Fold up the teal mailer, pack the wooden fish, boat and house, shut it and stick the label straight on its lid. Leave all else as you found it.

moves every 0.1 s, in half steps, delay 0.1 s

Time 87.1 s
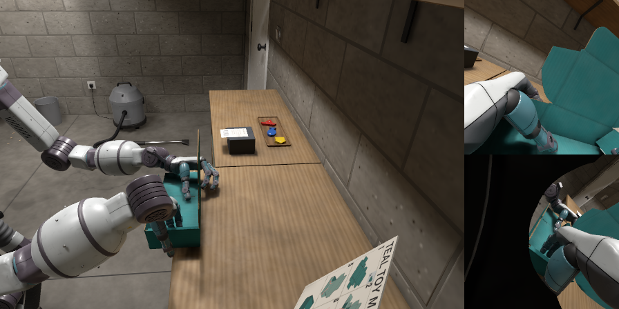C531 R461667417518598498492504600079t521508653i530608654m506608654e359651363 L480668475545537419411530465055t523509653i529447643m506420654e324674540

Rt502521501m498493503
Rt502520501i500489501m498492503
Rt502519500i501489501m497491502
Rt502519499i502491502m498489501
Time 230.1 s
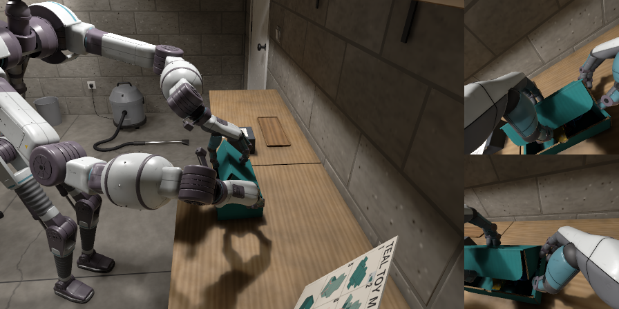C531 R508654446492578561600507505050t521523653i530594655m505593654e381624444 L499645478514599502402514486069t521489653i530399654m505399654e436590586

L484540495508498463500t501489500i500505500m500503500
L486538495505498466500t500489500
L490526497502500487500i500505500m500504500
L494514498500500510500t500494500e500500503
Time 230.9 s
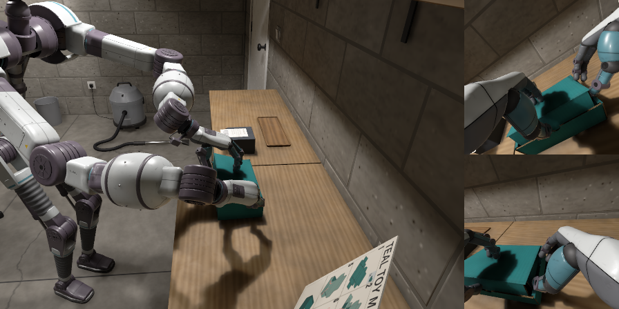C531 R508654446492579561600507505050t521523653i530594655m505593654e381624444 L494651477516599502402516486058t521480653i530403654m505400654e435593586

R508492493500502497500 L490510497495500539500t500496499i500503500m500504500
R511474486t492496499 L491508498495500536500t500504500i500497500m500500501
R515456461t503501500 L496514499495500529500
R512456441t507503500 L498518499496500519500i500497500m500499500
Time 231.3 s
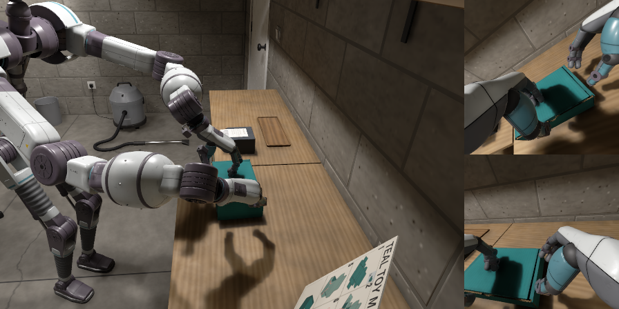C531 R510650443493579561600506504054t513518653i530594655m505593654e381623444 L491653477490599499402490486056t521479653i530403654m505402655e434595585

R507474455t507504500 L500516500
R503494482 Li501499501
Rt502502500 L498514499500500503500
hold
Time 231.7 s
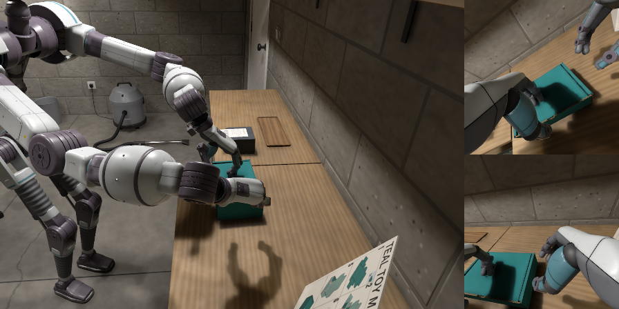C531 R511645436493579561600505504050t520522653i530594655m505593654e385613441 L491654477485599497402484486060t521482653i530401655m505402654e434596585

hold
L498514499
R501504498
R504500505496494499500 L498504499e503492500
R509494514488482496500 L498484499
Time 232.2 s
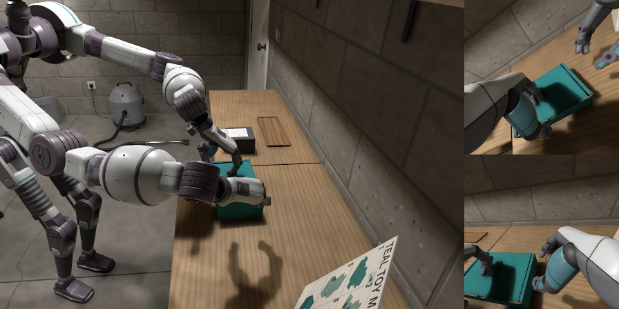C531 R511645436493579561600505504050t521523653i530594655m505593654e385613441 L491654477485599497402484485060t521482653i530401655m505402654e434595585

R513486522482474494500 L499458512
R513482525479470491500 L497432533i500501500
R509484527479470491500 L494434558501500496500
R508484529479470491500 L490448573502500487500e512476577
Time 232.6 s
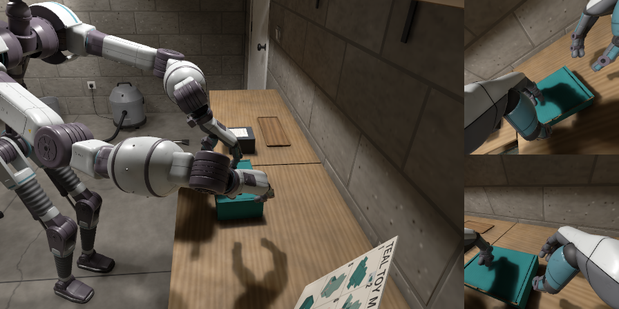C531 R513643439488585551598502520050t521523653i530594655m505593654e390607443 L491646479484599497402484486060t521482653i530400655m505402654e436592588

R509486527480470493500 L492464580505500476500e509480587
R512486524480472493500 L494474584507500470500e504484591
R511488526479472494500 L495484586506500469500e500492593
R511486526478470493500 L494482588504500468500e497488593
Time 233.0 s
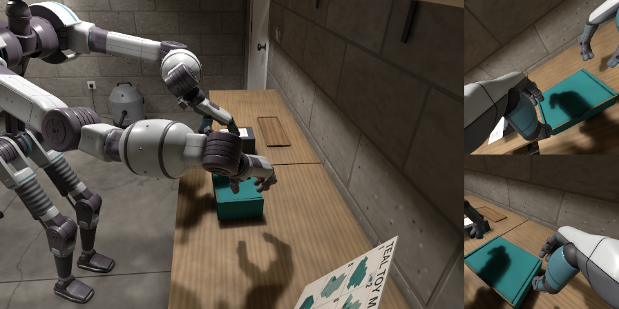C531 R515640445484593533591501542050t521523653i530594655m505593654e397595449 L489636498503600500401503486060t521482653i530401655m505402654e437587611

R509484527479470491500 L494486571505500474500e495492569
R509484527480470493500 L496492535
R511486526480472493500
R510488523480472493500 L501504496
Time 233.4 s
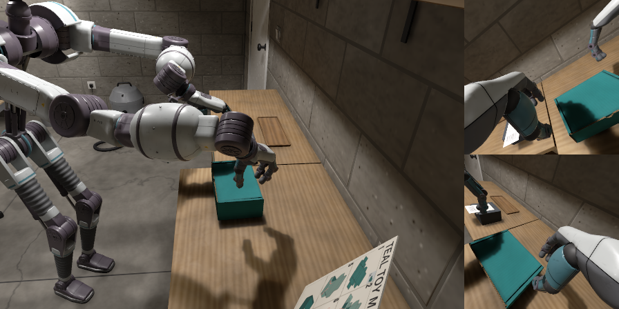C531 R517636450484598514579504561050t521523653i530594655m505593654e401587454 L489633510518598502403518486060t521482653i530401655m505402654e437586620

R509490524480470493500
R508486526480470493500
R506486522485478494500
R503494512492488497500
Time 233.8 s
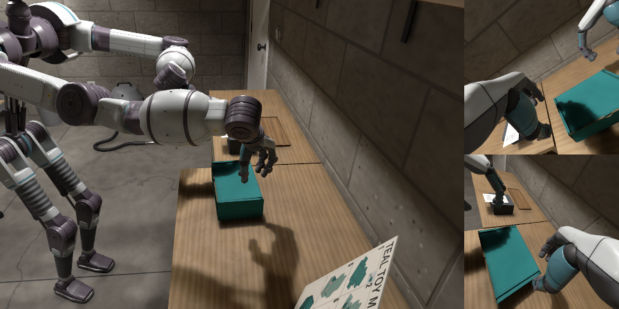C531 R519633454489599498566509575050t521523653i530594655m505593654e404584459 L489633509517598503403517486060t521482653i530401655m505402654e437586620

hold
hold
R498504499
hold
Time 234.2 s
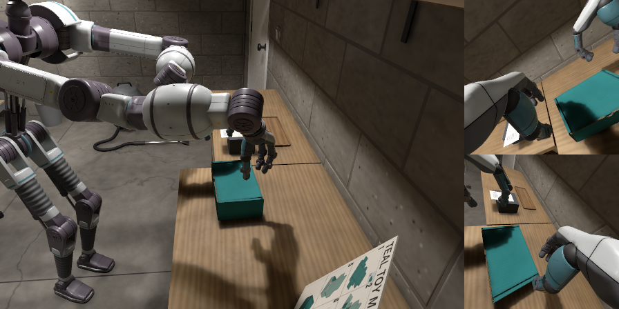C531 R520633454490599496563510577050t521523653i530594655m505593654e404583459 L489633509517598503403517486060t521482653i530401655m505402654e437586620

hold
hold
hold
hold
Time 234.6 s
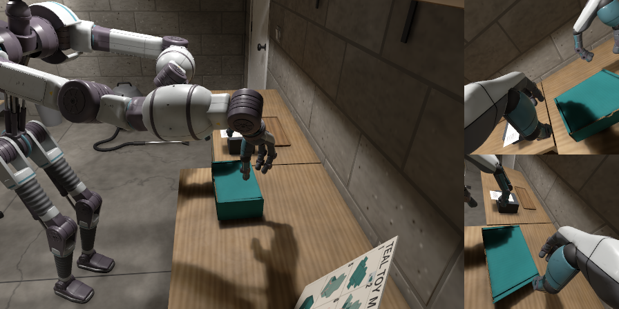C531 R519633454490599496563510577050t521523653i530594655m505593654e404584459 L489634509517598503403517486060t521482653i530401655m505402654e437586620

R500500500 L499502502
hold
L499500502
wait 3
Lt500504501i499496501m500505498
Lt500513501i496486501m501525485
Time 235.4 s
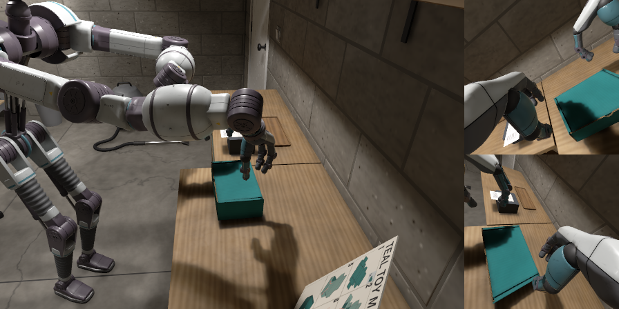C531 R519633454490599496563510577050t521523653i530594655m505593654e404584459 L489634509517598503403517486060t521482653i530401655m505402654e437586620

Lt500523500i494480500m502540462
Lt500525498i493476497m502533451
Lt500519498m502516462
Lm501502480
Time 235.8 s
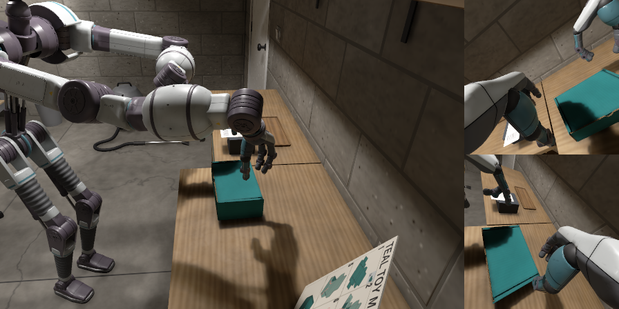C531 R519633455490599496563510577050t521523653i530594655m505593654e404584459 L489634510517598503403517486078t521508653i523375654m508444608e437586620

Li499498499m501501490
hold
Ri500499500m500499500 L498500503t500493502i500501501m500501497
Rt500504500i500495500m500496500 L487496533t500489502i500503501
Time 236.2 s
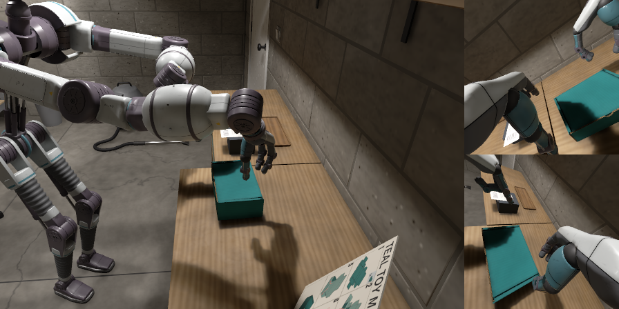C531 R519633454490599496563510577050t521523653i530593655m505593654e404584459 L489634510517598503403517486083t521513652i522373654m509446593e437586620

L478490569t500487501i500507501
Rt500504500i500495500m500496500 L473486592500502500500t500488500i500509501e483492592
Rt500504500i500495500m500496500 L469484597t500490500i500510500e479486597
Ri500495500m500496500 L469486594t500490500i500509500e475486596
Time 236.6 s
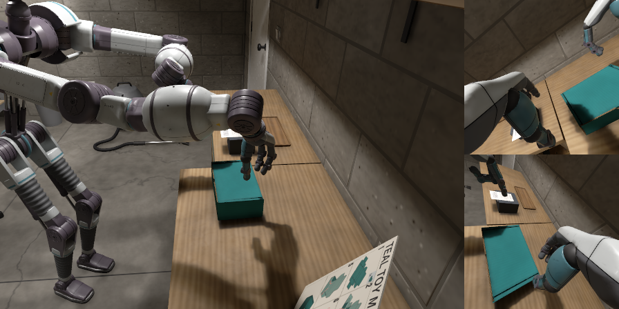C531 R519633454489599496563510577042t521526653i530588655m505589654e404584459 L485632521518598502403518486065t521499653i522381655m508446593e434586632

Rt500504500i500495500m500496500 L470486590t500489500i500510500e470490593
Rt500504500i500495500m500496500 L470486590502502501500t500489500i500510500e466490592
Rt500504500i500495500m500496500 L470486593t500490500i500511500e461490591
Rt500504500i500495500m500496500 L470488593t500491500i500511500e458486591
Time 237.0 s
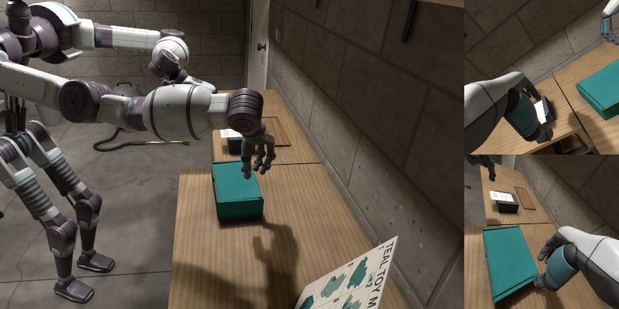C531 R519633454490599496563510577031t521531653i529582655m505584654e404584459 L479629540518598502402518488046t521486653i522393655m508446593e428583652

Rt500504500i500495500m500496500 L470486593t500492500i500511500e453482592
Rt500504500i500495500m500496500 L468486591499502502500t500492500i500510500e447482590
Rt500504500i500495500m500496500 L470486585t500491500i501510500e444484583
Rt500504500i500495500m500496500 L481492558t500492500i500506500
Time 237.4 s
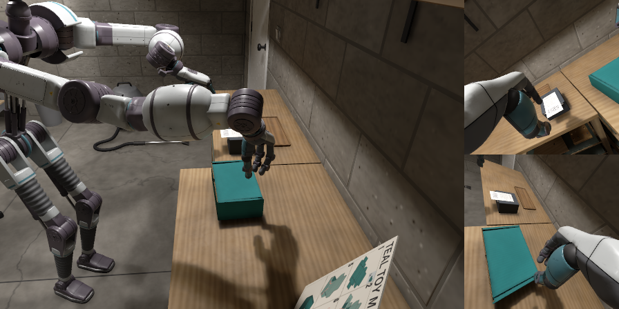C531 R520633455490599496563510577021t521536653i529576655m505579654e404584459 L472626559518598502402518489028t521475653i522407655m508446593e418580671

Rt500505500i500495500m500496500 L493496522502500501500t500497500i500506500
Rt500505500i500494500m500496500 Lt500501500i500501500
Rt500505500i500494500m500496500 Lt501496499i501507499m500500499
Rt500505500i500495500m500496501 Lt500499500i500502500m500500501
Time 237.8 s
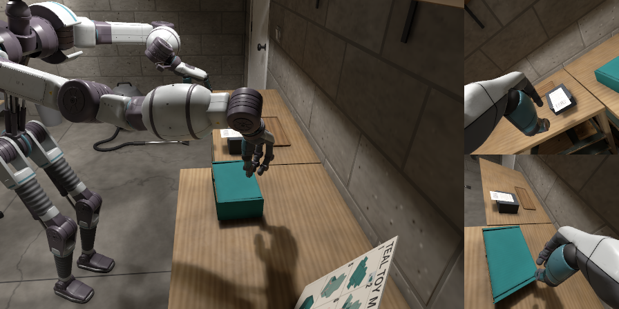C531 R519633455489599496563510577008t522542653i529568655m505573654e404584459 L470625567518598502402518489019t521470653i523415655m509446593e413579678

Rt500505500m500496501 Lt500498500i500503500m500500501
R498496503t500505500m500495500 L499498502i500499500
R498496503t500505500m500494500 L499496502
R500498500t500503500m500499500
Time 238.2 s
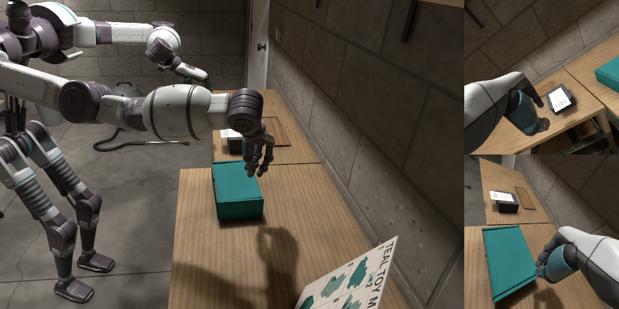C531 R519632455490599496563510577000t522547653i529565655m505567655e404585459 L470625567517598502402518489015t521467653i523417655m509446593e413579678

Rt500507498i500495498m500498499
Rt501516494i500489495m501495497
Rt501514495i500490496
Rt501505498i500496498m500499499 L498508499499500494500
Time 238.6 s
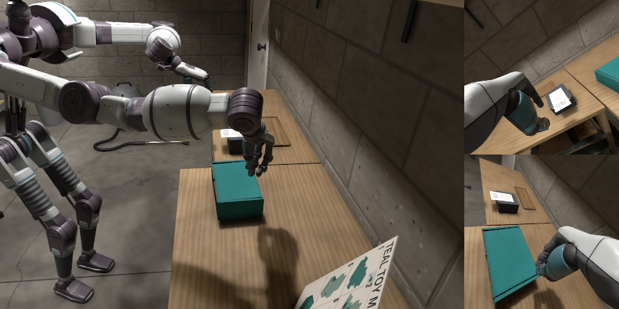C531 R519632455489599496563510577000t521551653i530564655m506564654e404584459 L470624567517598502402517489015t521467653i523417655m509446593e413579678

Rt500501500i500498500m500501501 L497522490503500480500
Rt500501499i500498499 L496538482504500468500
Rt500501499 L496544479505500461500
L496544479506500459500e509542474
